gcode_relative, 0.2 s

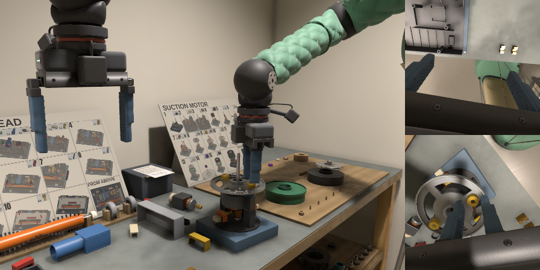R 487 34 975, 0 -1 -100, -92 39 0, 26. L 456 407 1107, 0 0 -100, 0 -100 0, 110. Base. Camera -29 580 1204, 77 -61 -18, -62 -79 1

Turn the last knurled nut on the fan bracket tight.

T1 G91 G1 X-0.3 Y-0.3 Z-7.8 A0.0 B0.0 C0.0 S26.3
